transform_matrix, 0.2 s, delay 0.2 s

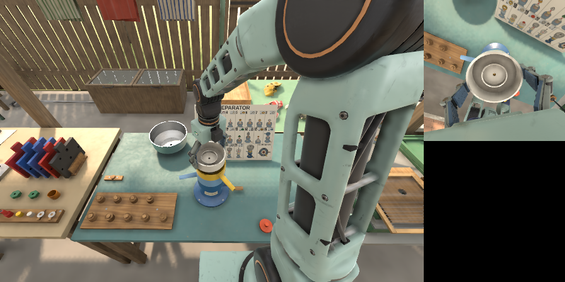R 407 145 248, 1 0 -100, 63 -78 0, 118. Base. Camera 0 134 766, 69 0 -73, 0 -100 0
matrix: 0.780 0.626 0.005 0.407 0.626 -0.780 0.003 0.145 0.006 0.001 -1.000 0.248; gripper: 0.118
base: 0.000 0.000 0.000

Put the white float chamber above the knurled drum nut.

matrix: 0.780 0.625 0.004 0.406 0.625 -0.780 -0.003 0.138 0.001 0.004 -1.000 0.248; gripper: 0.110
